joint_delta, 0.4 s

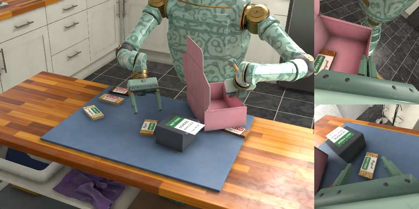R joints 59 12 -49 82 -155 66 -16, 646 24 80, 56 56 -61, 71 -70 1, 83. L joints 60 55 -52 99 -120 138 -146, 378 258 88, -54 -41 -74, -65 76 6, 3. Torso joints 301. Base. Camera 1737 668 774, -77 -43 -47, -49 87 1

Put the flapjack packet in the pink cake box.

R492474499443508456485500 L500500499502499500500497 B500500500
